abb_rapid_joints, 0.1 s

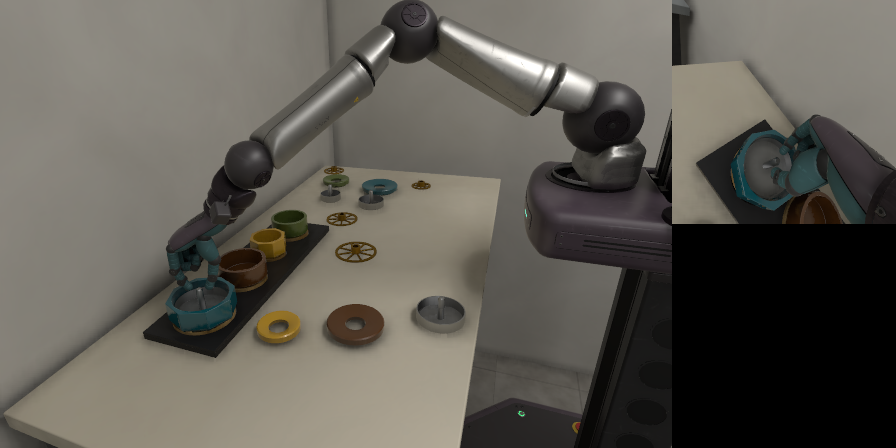R joints -8 66 38 67 106 -30 -128, 676 334 82, 0 0 -100, 93 38 0, 11, tips 15 28 124, 15 65 125, 7 44 72, -10 41 65, -21 39 57. Torso joints 728. Base. Camera 191 835 490, 36 -83 -42, -93 -38 -5
MoveAbsJ [-8.1,65.9,38.0,67.2,105.9,-29.7,-127.8], vmax, fine, tool0;
g_MoveTo 11.0;
Set_thumb [15.0,28.5,124.2];
Set_index [15.0,65.3,125.4];
Set_middle [6.7,43.6,72.4];
Set_ring [-9.6,41.0,64.8];
Set_little [-21.1,39.1,57.4];
Set_torso [728.4];
Set_base [0.0,0.0,0.0];

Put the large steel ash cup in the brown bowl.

MoveAbsJ [-6.3,59.9,38.9,76.3,104.7,-28.0,-126.0], vmax, fine, tool0;
Set_thumb [15.0,27.8,124.2];
Set_index [14.9,65.0,125.3];
Set_middle [6.6,43.7,73.4];
Set_ring [-9.6,40.0,65.7];
Set_little [-21.2,39.1,59.3];
Set_base [0.0,-0.1,0.0];
